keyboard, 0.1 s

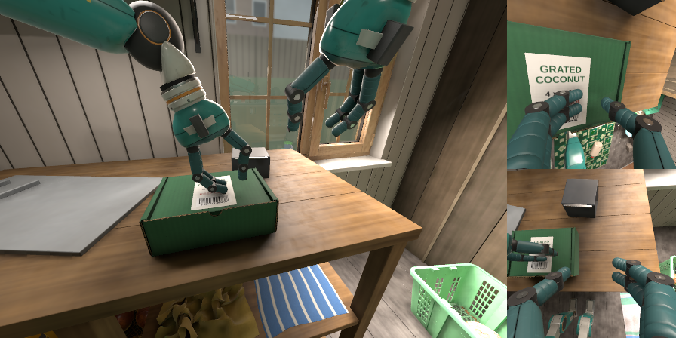R 101 37 279, -17 88 45, 96 5 27, 60, tips 0 -39 145, 12 38 146, -12 38 147. L -44 145 296, 37 92 11, 89 -39 23, 26, tips 0 22 145, 12 -21 147, -12 -21 146. Base. Head -11 23. Camera 240, 0 39 92, 100 0 0

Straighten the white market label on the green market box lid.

L> f1 s8
